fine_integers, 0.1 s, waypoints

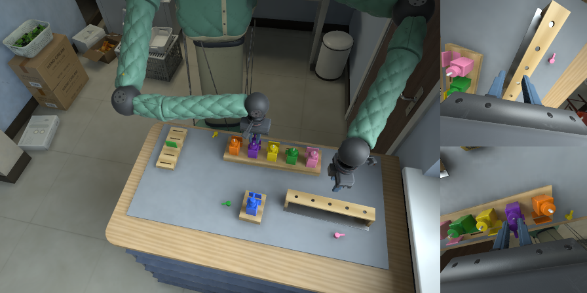R 624 172 148, 0 0 -100, -23 -97 0, 18. L 834 452 166, -1 -1 -100, 100 -6 -1, 36. Base. Camera 1351 106 1159, -56 -6 -82, -3 100 -5
62410,17215,14831,31149,-3703,-21,1776,83446,45182,16627,-22850,-21528,179,3567,0,0,0

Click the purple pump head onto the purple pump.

62445,17209,14807,31166,-3696,-46,874,89548,46032,14854,-23166,-21224,33,3566,-5,0,-1
